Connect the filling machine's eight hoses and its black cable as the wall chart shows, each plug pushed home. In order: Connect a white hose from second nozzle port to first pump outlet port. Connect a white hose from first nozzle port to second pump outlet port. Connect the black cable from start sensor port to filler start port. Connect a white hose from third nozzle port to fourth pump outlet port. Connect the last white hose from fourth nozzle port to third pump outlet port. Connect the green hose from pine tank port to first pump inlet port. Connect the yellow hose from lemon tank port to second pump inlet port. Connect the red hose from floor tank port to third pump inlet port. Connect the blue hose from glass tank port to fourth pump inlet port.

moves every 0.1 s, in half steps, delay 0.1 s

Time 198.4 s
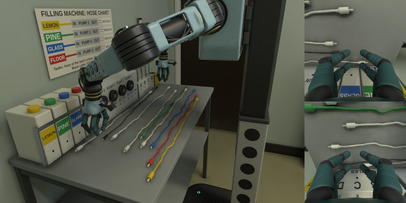C522 R516603614494600502459499409021t519482631i519518631m481518631r481482631e589518602 L438603437491599505459500409020t519518631i519482631m481482631r481518631e491518382

R510512557505500506500 L478512475
L490504487
hold
hold
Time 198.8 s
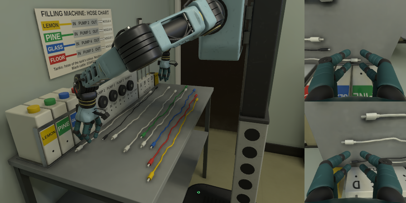C522 R517605623491599504459500409021t519482631i519518631m481518631r481482631e590518602 L433605433486599506459500409020t519518631i519482631m481482631r481518631e491518382

hold
R488506503t500505500i500495500m500495500r500505500 L492506506t500495500i500506500m500506500r500494500
R477516508 L482514513
R466522513t500505500i500495500m500495500r500505500 L472520517t500495500
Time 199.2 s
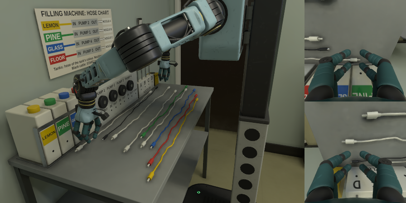C522 R516606624491599504459500409015t519485631i519516631m481516631r481484631e588520602 L432606433486599506459500409014t519515631i519485631m481485631r481515631e490519383

R465524516t500505500i500495500m500495500r500505500 L471520518t500495500i500505500m500505500r500495500
R465524516t500508497i500488495m500488495r500512495 L472520515t500492497i500513495m500513495r500487495
R467524515t500502500i500497500m500497500r500503500 L472520515t500498500i500502500m500502500r500498500
R468526512t500510495i500485493m500485493r500515493 L473520514
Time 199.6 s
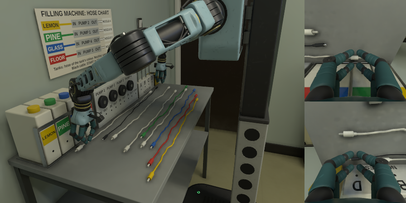C522 R510610626491600504459500409001t519491630i519508630m481508630r481492630e582523601 L427610436486599506459500409000t519509630i519493630m481492630r481508630e488521387

R470530511t500498501i500503501m500503501r500497501 L474522516
R477536508i500504502m500503502r500497502 L475524513
R487538506e462518484 L479528512
R502534499 L484532509
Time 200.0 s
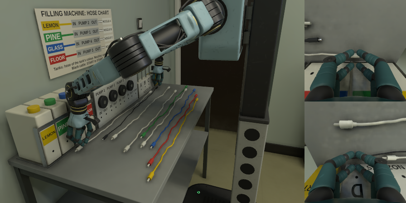C522 R505617628491600504459500409003t519490630i519509630m481509631r481491631e572528597 L422615439486599506459500409004t519510631i519490631m481490631r481510631e485526394

R516526493 L493534503e491514528
R531514486 L507526497
R538506483 L522516490
R544500480 L533506485
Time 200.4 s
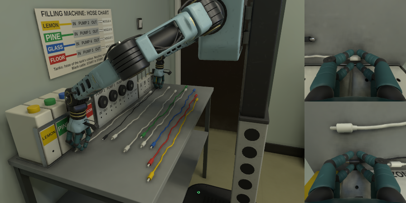C522 R508621627491599504459500409004t519490631i519510631m481510631r481490631e575528598 L422620439486599506459500409004t519510631i519490631m481490631r481510631e484527397

R546500479 L536502484
R544498480 L536500484
R540498482 L535500484
R529500487 L526500489
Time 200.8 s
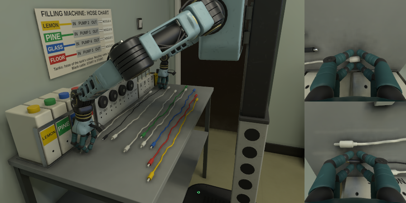C522 R516620624490599505459500409004t519490631i519510631m481510631r481490631e583525600 L428620437485599506459499409004t519510631i519490631m481490631r481510631e486526391

hold
hold
hold
hold
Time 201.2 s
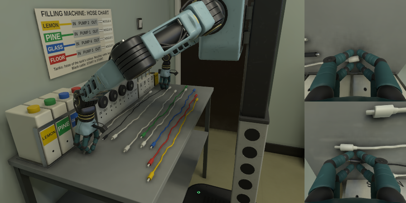C522 R518621623491599504459500409004t519490631i519510631m481510631r481490631e584525600 L429620436485599506459499409004t519510631i519490631m481490631r481510631e487525390

hold
hold
hold
L502498499
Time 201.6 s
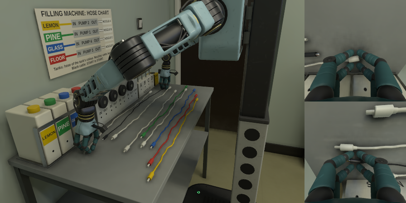C522 R518621623491599504459500409004t519490631i519510631m481510631r481490631e584525600 L429620436485599506459500409004t519510631i519490631m481490631r481510631e487525390

R501498497 Lt500502500i500497500m500497500r500502500
R499480498 L502480499502496499500t500508500i500492500m500492500r500508500
R497458497 L502456499502492499500
R481446487 L505444498501482497500
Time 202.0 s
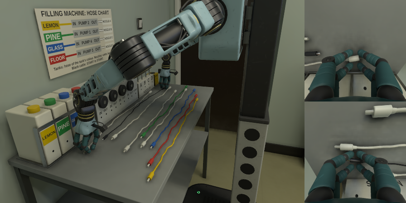C522 R517618623491599504459500409004t519490631i519510631m481510631r481490631e585524600 L429617436486599506461500408016t519516631i519484631m481484631r481515631e488524389

R462450469499500498500 L511448495499472494500
R442468454 L515460493500462491500
R430484446 L516472491500458489500
R428494442 L516480491500456489500
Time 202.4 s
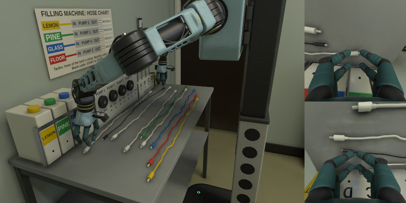C522 R509612617491600504459500409004t519490631i519510631m481510631r481490631e581523600 L431610435489599504480501402020t519518631i519482631m481482631r481518631e488521386

R427498441 L516482491500456491500
R434512446 L516484493500456491500
R442532454e436522474 L515486493500456491500
R460546470 L510488493500456491500
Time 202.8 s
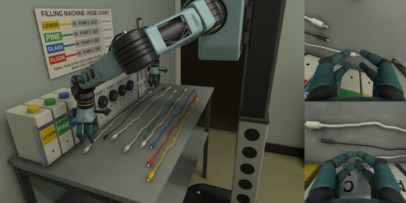C522 R497614608492600504459500409004t519490631i519510631m481510631r481490631e571527597 L434607434493600501506502400020t519518631i519482631m481482631r481518631e489520385

R477548484 L505488496501456493500
R500536491 L503488497501456493500
R518520492 L501490497501456493500
R529506487 L499490498500456496500
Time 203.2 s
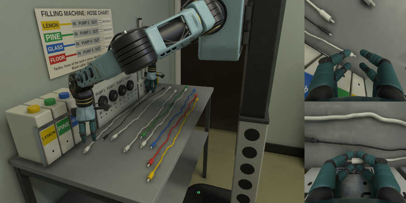C522 R494620605492600504459500409004t519490631i519510631m481510631r481490631e567530594 L434605433498600501532502405020t519518631i519482631m481482631r481518631e489520386

R535502484 L497492499500456496500e492496510
R530500478 L494492501500456496500
R518500472 L491494500503456497500
R507500466 L489496500503456497500
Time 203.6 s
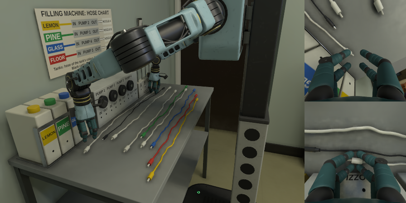C522 R499621602491600504459500409004t519490631i519510631m481510631r481490631e571529596 L433604433500600501556501417020t519518631i519482631m481482631r481518631e488520387

R497500464 L487496499503456497500
R494498461 L485496500503456497500
R492498462 L485496500501456497500
R494498472 L484498503502454499500
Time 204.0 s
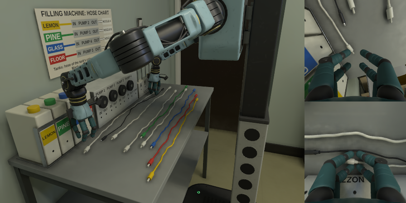C522 R498621595491600504459500409004t519490631i519510631m481510631r481490631e571530596 L430604433502600503576500435020t519518631i519482631m481482631r481518631e487521389

R497500484 L483498501502456499500
L485498500502460499500
L487498499502468499500
L491498500502478499500
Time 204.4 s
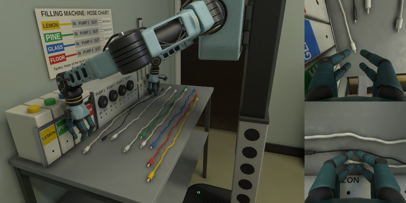C522 R498621593491600504459500409004t519490631i519510631m481510631r481490631e570530595 L427604433502600504590500456020t519518631i519482631m481482631r481518631e486522390

hold
hold
hold
R503472501500502500500t500492501i500510501m500509500r500492500
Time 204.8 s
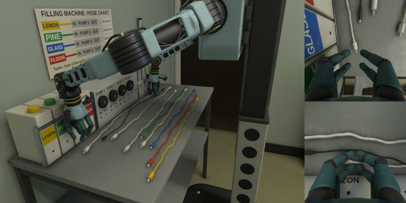C522 R498621593491600504459500409004t519490631i519510631m481510631r481490631e570530595 L426603433502600505592500460020t519518631i519482631m481482631r481518631e485522391

R508448503500506500500i500512501
R519434503497522499500t500493500i500509500
R532438499494540496500i500503500
R542452496492554493500m500501500
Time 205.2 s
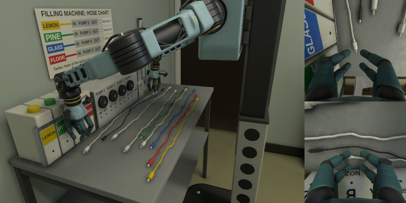C522 R499613594492600504453500412021t519482631i519520632m481518631r481483631e573527597 L426604433502600505592500460020t519518631i519482631m481482631r481518631e485522391

R546464495490560492500i500499500
R544474496490562492500
R539478498490564492500
R530482504492564493500
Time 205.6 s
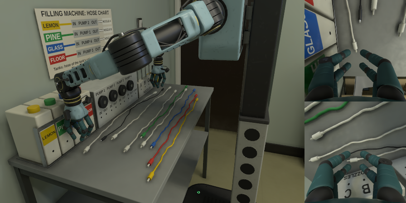C522 R507606593498600500422498437021t519482631i519519632m481519631r481482631e580523600 L426603433502600505592500460020t519518631i519482631m481482631r481518631e485522391

R519484509493564494500e504490505
R510488513494562496500
R501490517494562496500
R493492523497562497500
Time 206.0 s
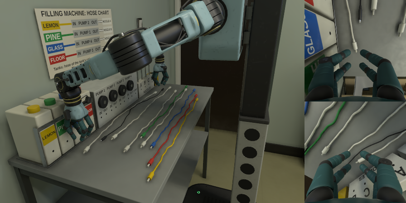C522 R510604594500600497406499466021t519482631i519519632m481519631r481482631e582522601 L426603433502600505592500460020t519518631i519482631m481482631r481518631e485522391

R487492525497564497500
R481496531497564499500
R477498532498564501500
R474500534500560500500
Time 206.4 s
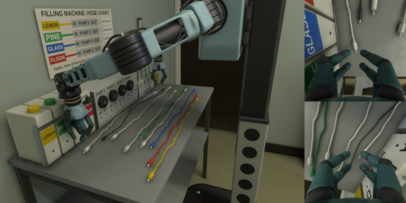C522 R506603600499600495400500509021t519482631i519519632m481519631r481482631e579523600 L426603433502600505592500460020t519518631i519482631m481482631r481518631e485522391

R475500531500556500500
R477500528500546500500
R483500521501534502500
hold
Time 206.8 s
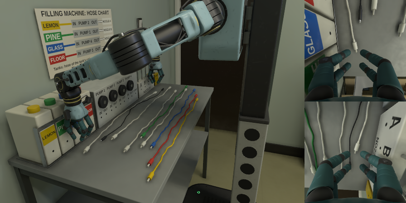C522 R502604605498600494407501537021t519482631i519519632m481519631r481482631e575524599 L426604433502600505592500460020t519518631i519482631m481482631r481518631e485522391

R497498503503508501500
R500498500
hold
hold
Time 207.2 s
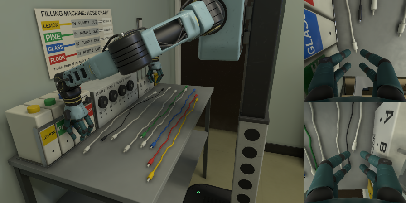C522 R501603606498600496409500541021t519482631i519519632m481519631r481482631e575524599 L426603433502600505592500460020t519518631i519482631m481482631r481518631e486522391

R493516485500508500500 L507514515500492500500
R487532471498516501500 L509532529498482501500
R480548456498524501500 L513548544498474501500
R477554453500528500500 L513556549498472501500
R478558457500526500500e464526479 L514560546501474502500e489526540
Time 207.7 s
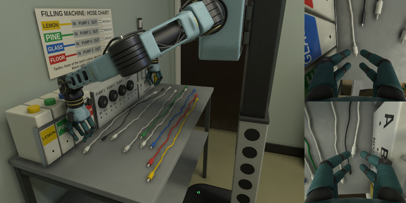C522 R499609601498600495413500549021t519482631i519519632m481519631r481482631e571528596 L427609438502600504595500470020t519518631i519482631m481482631r481518631e484526395

R484558464501522502500 L512558536501480502500
R491552475501514502500 L507550521501488502500
R497542488 L504538509
R500524496 L503524501
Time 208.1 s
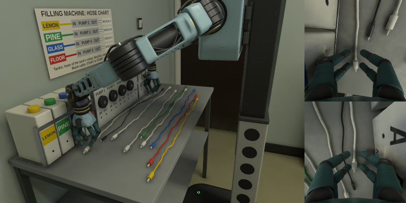C522 R496619595497600496420500559021t519482631i519519632m481519631r481482631e567532593 L429619444501600505598500481020t519518631i519482631m481482631r481518631e483530400

hold
hold
hold
L502500499
